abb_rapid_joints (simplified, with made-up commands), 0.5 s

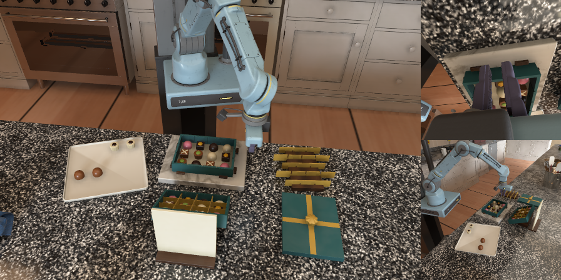R joints -8 42 8 86 -23 61 -76, 623 127 87, 0 0 -100, 98 -22 0, 13. Torso joints 578. Base. Camera 1369 -103 761, -75 11 -65, 14 99 0
MoveAbsJ [-8.0,41.7,7.7,86.2,-23.3,61.5,-76.2], v10, fine, tool0;
g_MoveTo 13.0;
Set_torso [577.6];
Set_base [0.0,0.0,0.0];

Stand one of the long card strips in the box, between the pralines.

MoveAbsJ [-19.0,47.1,8.0,75.3,-26.0,68.3,-70.1], v300, fine, tool0;
Set_base [0.0,-0.2,0.0];
